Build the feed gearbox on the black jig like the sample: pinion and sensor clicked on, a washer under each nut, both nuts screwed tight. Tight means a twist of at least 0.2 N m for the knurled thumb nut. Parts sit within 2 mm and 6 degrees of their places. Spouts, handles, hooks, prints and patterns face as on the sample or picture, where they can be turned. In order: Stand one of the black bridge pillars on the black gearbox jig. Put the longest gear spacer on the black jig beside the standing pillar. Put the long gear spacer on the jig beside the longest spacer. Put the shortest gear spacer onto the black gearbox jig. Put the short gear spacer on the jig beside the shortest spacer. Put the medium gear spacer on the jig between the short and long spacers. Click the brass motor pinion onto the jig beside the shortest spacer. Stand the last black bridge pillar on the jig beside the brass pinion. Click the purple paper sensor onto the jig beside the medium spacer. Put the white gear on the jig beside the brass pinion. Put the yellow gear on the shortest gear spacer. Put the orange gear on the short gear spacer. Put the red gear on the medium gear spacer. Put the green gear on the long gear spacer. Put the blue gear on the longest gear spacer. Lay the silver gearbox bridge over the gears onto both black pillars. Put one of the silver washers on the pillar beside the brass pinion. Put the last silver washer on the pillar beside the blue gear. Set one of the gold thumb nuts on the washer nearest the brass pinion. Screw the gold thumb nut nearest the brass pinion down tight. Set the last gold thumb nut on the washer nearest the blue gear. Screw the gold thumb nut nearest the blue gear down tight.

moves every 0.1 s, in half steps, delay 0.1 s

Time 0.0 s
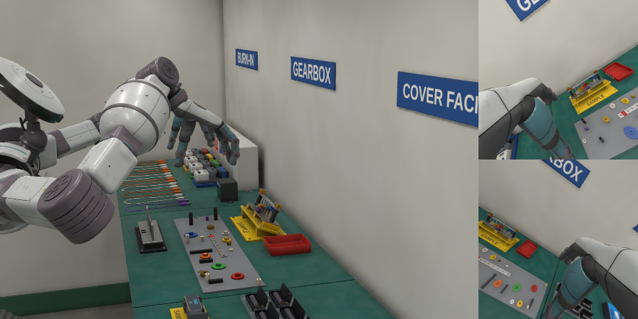C513 R476592640500600500597500523119t521486652i530630654m506630655e417590537 L456607771500600500403500477119t522514652i530370654m506370654e362603843

hold
R500496500 L500496500
R500486500e508504505 L500486500e509508496
R498474501e512500510 L498474501e514506492
R498466501e513492512 L500466500e515500490
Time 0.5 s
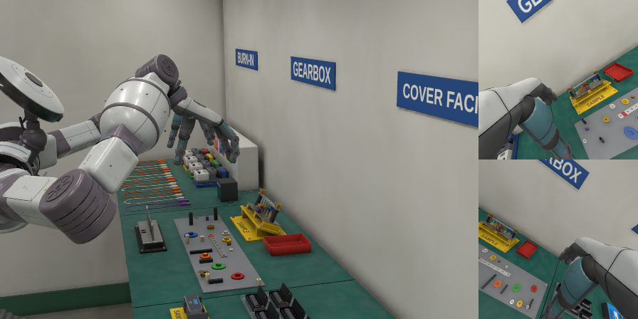C513 R476589640500600500597500523119t521486652i530630654m506630655e418591537 L456604771500600499403500477119t522514652i530370654m506370654e363603843

R497456499e511482511 L497456499e515488488
R500448500499500498500e511472513 L497448499e515478488
R500450500e509470512 L500450500e511474489
R500452500e505468509 L502454499e509472490
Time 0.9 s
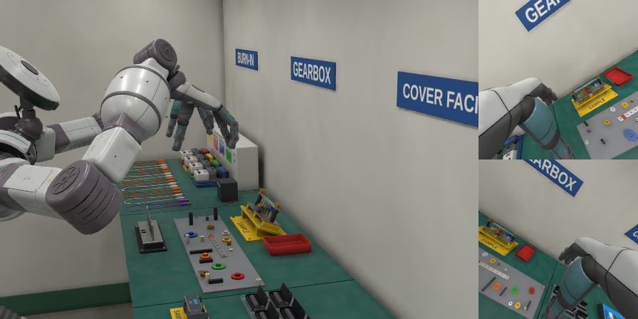C513 R475579640501600500597499523119t521486652i530630654m506630655e421587540 L456594771501600500403500477119t522514652i530370654m506370654e366601840

R500454500e505466507 L500454500e507470491
R500454500e503464507 L500454500e505470492
R500456500e502464506 L500456500e503468492
R500454500e502462506 L500454500501500497500e503468492
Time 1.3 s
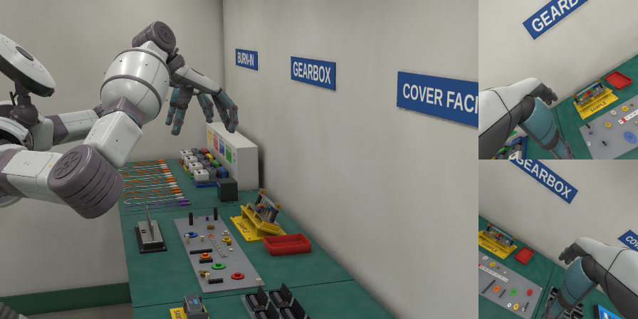C513 R475569640501600500597499523119t521486652i530630654m506630655e422579542 L456584771500600500403500477119t522514652i530370654m506370654e368594838

R500452500e500462506 L500452500e503466492
R500456500e500462504 L500454500500500500500e503466492
R500454500e500460504 L500454500e503464492
R500454500e500460504 L500456500e503464492
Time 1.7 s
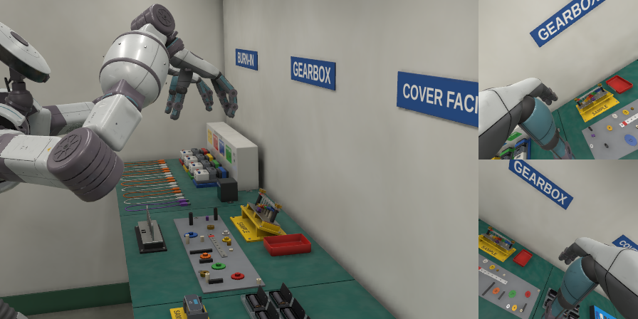C513 R475559640501600500597499523119t521486652i530630654m506630655e422571543 L456574771501600500403501477119t522514652i530370654m506370654e369587837

R500456500e500462504 L500458500e502466493
R500460500e497464503 L500460500e502468493
R500460500e497464503 L500458500e501470491
R500460500e497464503 L500462500e501470491
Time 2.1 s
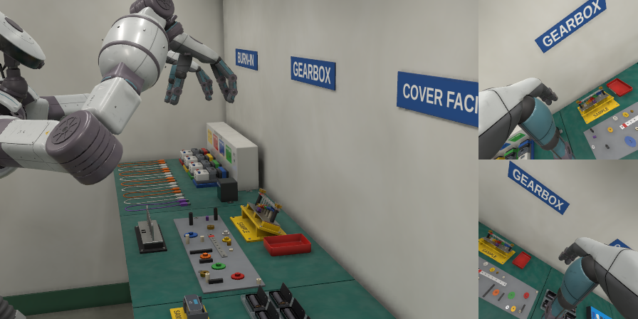C513 R475549640501600500597499523119t521486652i530630654m506630655e422563544 L456564772501600500403501477119t522514652i530370654m506370654e369579835

R501466502e495466504 L502466499e500474489
R501478502e491468499 L502478499e495478491
R503488501e493480498 L503490501e496492491
R502500499501500502500e499498503 L501502502499500503500e503508492
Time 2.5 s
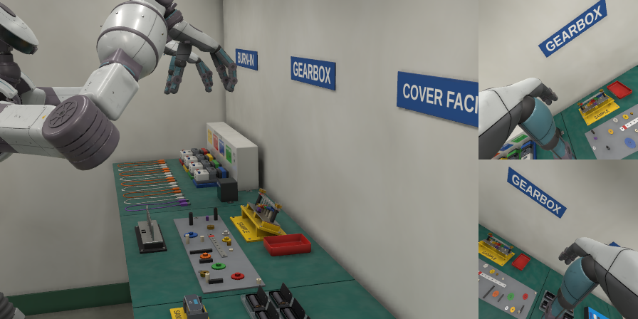C513 R475543640501600500597499523119t521486652i530630654m506630655e421555544 L456558771501600500403501477119t522514652i530370654m506370654e369573833

R503506501
L502498499
hold
hold
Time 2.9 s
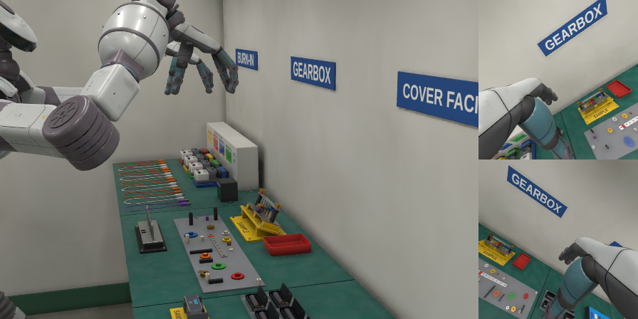C513 R476544640499600500597501523119t521486652i530630654m506630655e421555545 L457559771500600499403500477119t522514652i530370654m506370654e370575832

R497496499
B498496501
B496491503
B494485505
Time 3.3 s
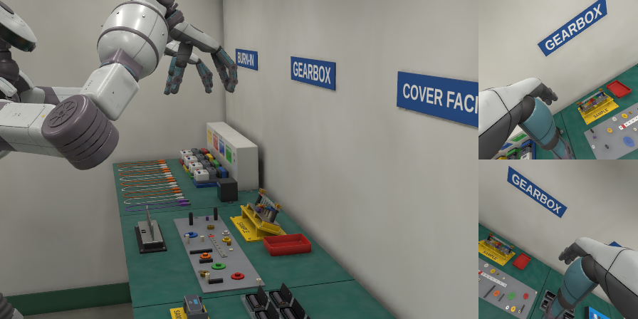C513 R476543640500600500597500524119t521486652i530630654m506630655e421555544 L456559771500600499403500477119t522514652i530370654m506370654e369575831

B491480506
B489475508
B487471509
B486468510
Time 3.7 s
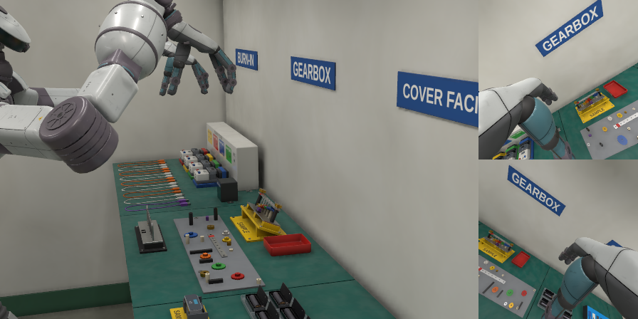C513 R474543633500600500597500526119t521486652i530630654m506630655e421555538 L452559764500600499403500475119t522514652i530370654m506370654e365575824

B485465511
B485464512
B485464512
B485464511
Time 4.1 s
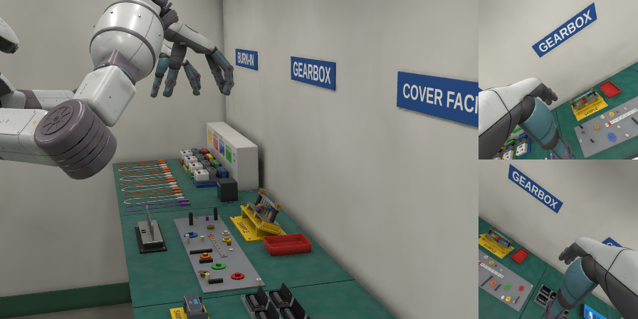C513 R473543621500600500596500529119t521486652i530630654m506630655e424555523 L445558751500600499404500472119t522514652i530370654m506370654e355575806

B485465510
B486468510
B487471510
B489475508
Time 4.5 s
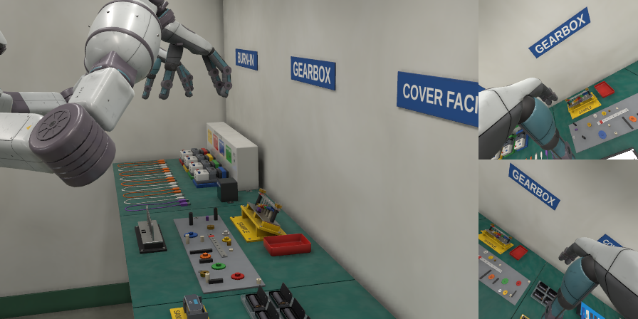C513 R472543612500600500595500532119t521486652i530630654m506630655e425555513 L441558741500600500405500469119t522514652i530370654m506370654e350575795

B491479506
B493484505
B495489504
hold
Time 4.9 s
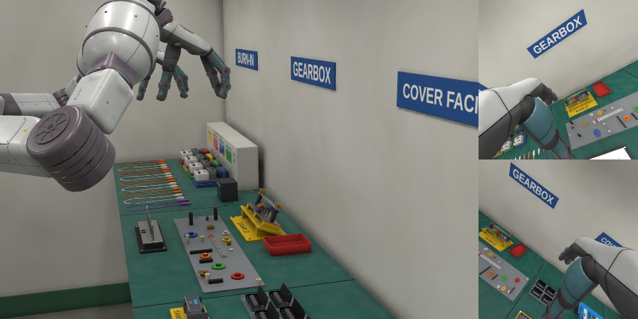C513 R471543606500600500594500534119t521486652i530630654m506630655e427555506 L438558734500600500406500467119t522514652i530370654m506370654e346575786

hold
hold
hold
hold
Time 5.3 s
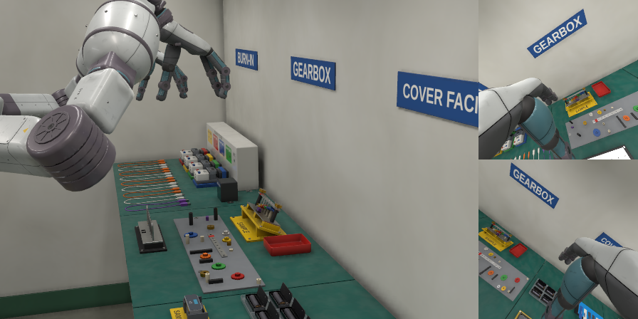C513 R471543606500600500594500534119t521486652i530630654m506630655e427555505 L438559735500600499406500467119t522514652i530370654m506370654e345574785

hold
hold
hold
hold
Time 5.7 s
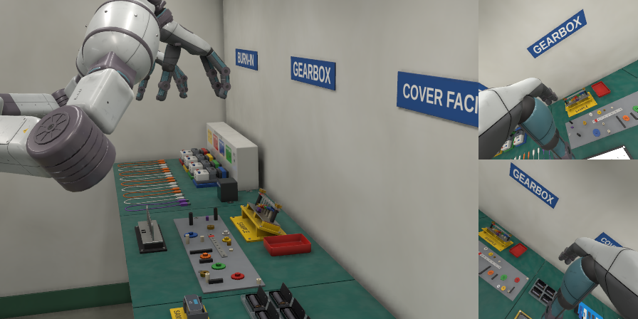C513 R471543606500600500594500534119t521486652i530630654m506630655e427555505 L438558734500600499406500467119t522514652i530370654m506370654e345574785

hold
Li499500500m500504500
Li497500500m500529496
Li494500499m501562475
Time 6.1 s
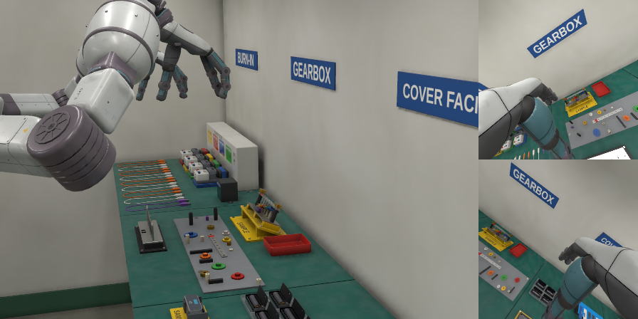C513 R471543606500600500594500534119t521486652i530630654m506630655e427555505 L438558734500600499406500467119t522514652i529370654m506373654e345575785

Li493500499m502562452
Lm502539449
Lm502515470
Lm501504489
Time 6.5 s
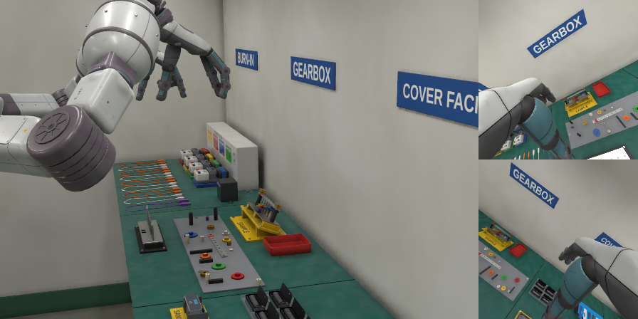C513 R471543606500600500594500534119t521486652i530630654m506630655e427555505 L438558734500600499406500467087t522514652i522371653m508443603e345574785

Lm500502493
hold
hold
L503504503t500497501i500510502e493494505
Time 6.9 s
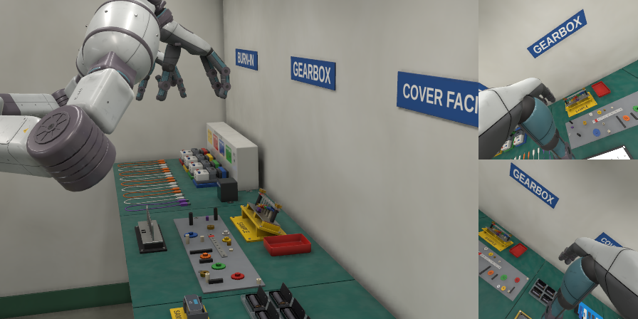C513 R471543606500600500594500534119t521486652i530630654m506630655e427555505 L438558734500600499406500467086t522514652i522371653m508446593e345574785

L507508508500502500500t500494501i500514502e484488508
L509516512500504500500t500491501i500514501e475488512
L508524514499504498500t500490500i500511500e474498510
L510540515499506498500t500490500i500510500e472516511
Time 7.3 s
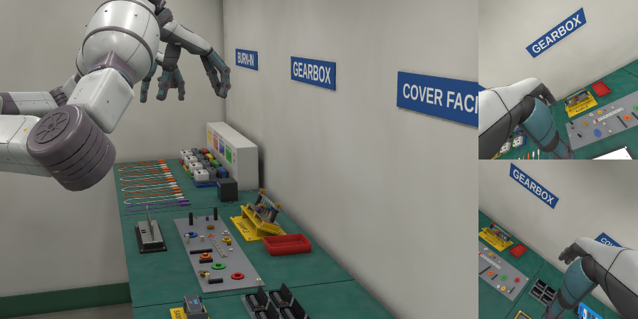C513 R471543606500600500594500534119t521486652i530630654m506630655e427555505 L439561736500600500405500469070t522506653i522386654m508446593e342572787

L512550515499508498500t500490500i500511496
L513558517501510497500t499489500i500511490
L513566517501512497500t500490499i502510486
L511570517499514498500t500490494i502508485
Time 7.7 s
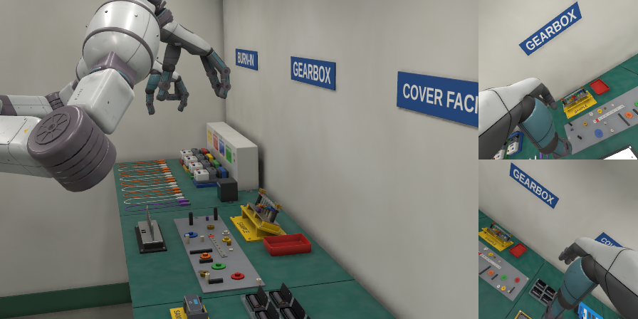C513 R471543606500600500594500534119t521486652i530630654m506630655e427555505 L442572739501600500403501475049t521493653i522402647m508446593e336577788

L510572515499514498500t502489487i503508491
L510572515501514497500t503489482i502509496e466542500
L510572515501514497500t501491486i501510499
L511572513499514496500t500492493i500505500
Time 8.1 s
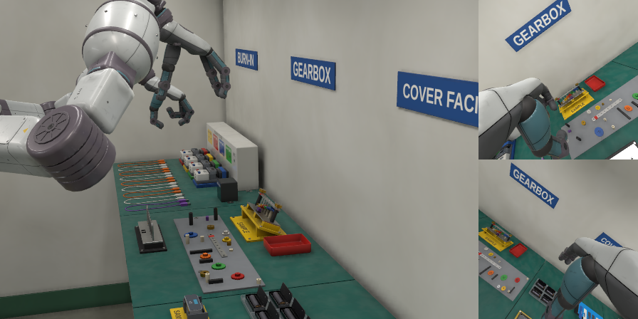C513 R471543606500600500594500534119t521486652i530630654m506630655e427555505 L444588743502600500401502486028t524477637i525413635m508446593e329585789

L511574513499516496500t500491498i501505500
L509572514501516497500t500492499i500503500
L508572516501514497500t500494500
L510572515499514496500t500498500i500501500
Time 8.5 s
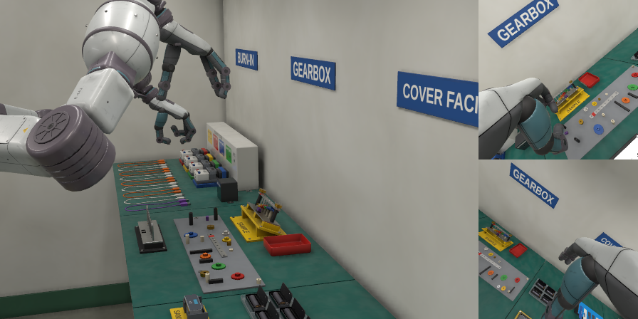C513 R471543606500600500594500534119t521486652i530630654m506630655e427555505 L446603746504600500400504497015t524468633i526419635m508446593e322592789

L509574514499516496500t500498500
L509572514499516498500t500499500
L511572513499516498500t501499499i501504499m500500499
L511572513499516498500t501500500i500501500m501500500e484516498
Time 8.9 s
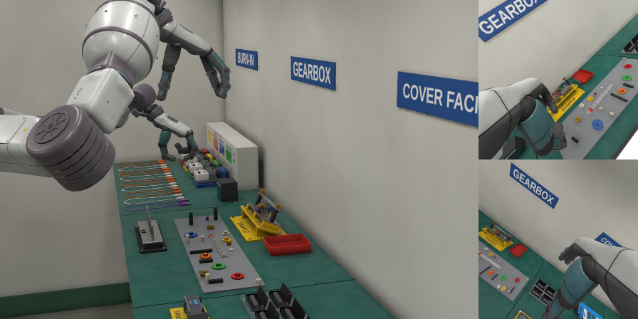C513 R471543606500600500594500534119t521486652i530630654m506630655e427555505 L448619749505600499401505509012t524465633i526420635m508446593e317597788

L509574514499514498500t500499500i500499500
L510572515499514496500m500500501
L512572515500514496500
L512570515501514497500
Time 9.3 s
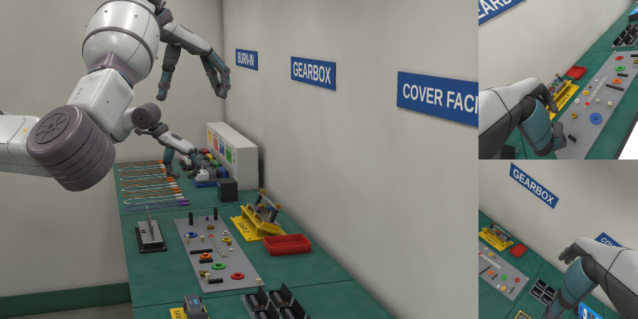C513 R471543606500600500594500534119t521486652i530630654m506630655e427555505 L451635752507600498402507520011t524464633i526420635m509446593e314601787

L512568515499512498500
L512562515499510498500
L510556515499508498500
L509544514499506498500
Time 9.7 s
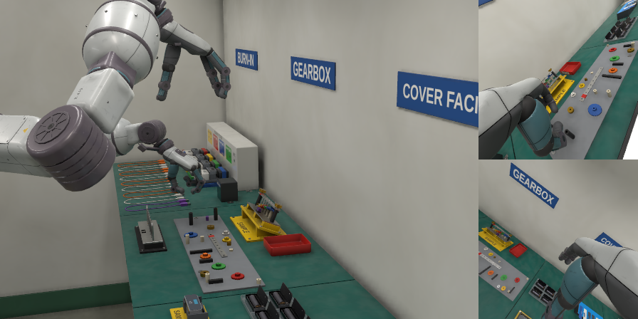C513 R471543606500600500594500534119t521486652i530630654m506630655e427555505 L453649755508600497404508528011t524464633i526420635m508446593e314606785

L509532512499506498500
L508522510
L505512509500502500500
L502504506
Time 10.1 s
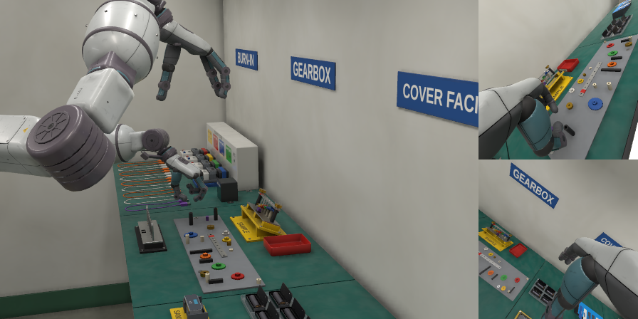C513 R471543606500600500594500534119t521486652i530630654m506630655e427555505 L455656758509600496406509532011t524464633i526420635m508446593e315609784

L501500502
hold
hold
L500512500
L500526500
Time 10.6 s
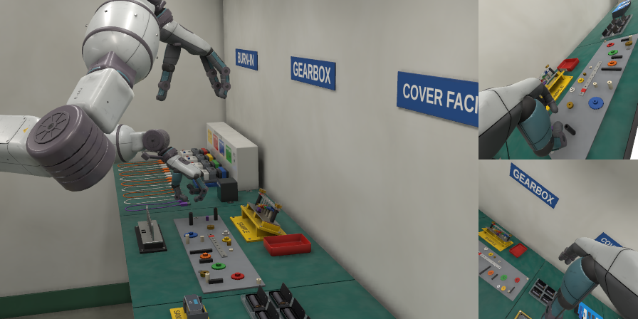C513 R471543606500600500594500534119t521486652i530630654m506630655e427555505 L455656758509600496406509532011t524464633i526420635m508446593e316610784

L499544498502500499500e497508497
L498554501
L498554501
L499546498
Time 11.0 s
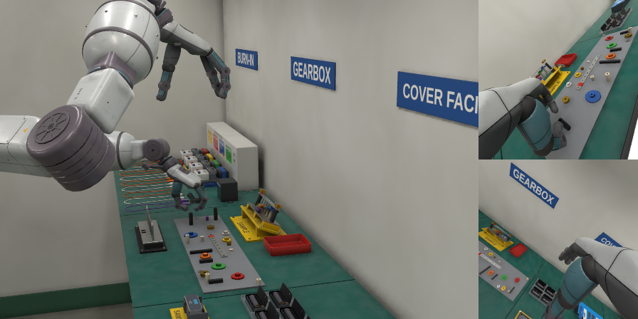C513 R471543606500600500594500534119t521486652i530630654m506630655e427555505 L455666758509600497406509532011t524464633i526420635m508446593e315612783

L499532498
L500522500
L500510500
hold
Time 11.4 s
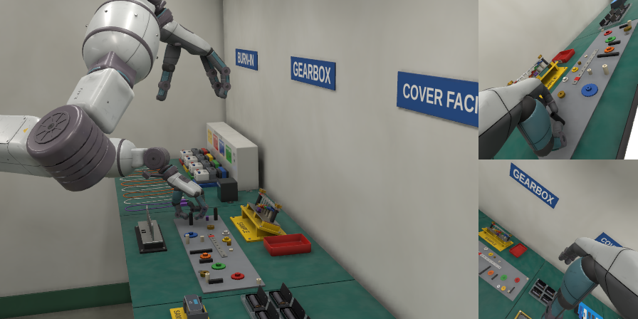C513 R471543606500600500594500534119t521486652i530630654m506630655e427555505 L455672758509600497406509532011t524464633i526420635m508446593e315615781

hold
Lt500498500i500502500
Lt500495500i500505500
hold
Li501505500
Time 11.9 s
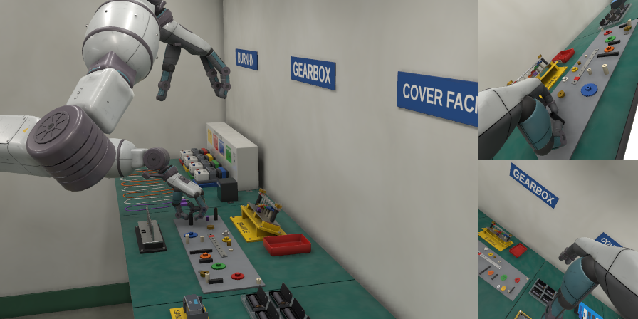C513 R471543606500600500594500534119t521486652i530630654m506630655e427555505 L455672758509600497406509532006t524461633i526423635m508446593e315615781

Lt500498500i501505500
Lt500498500i501505500
Lt500497500i500502500
Lt500500499i500501499m500500499
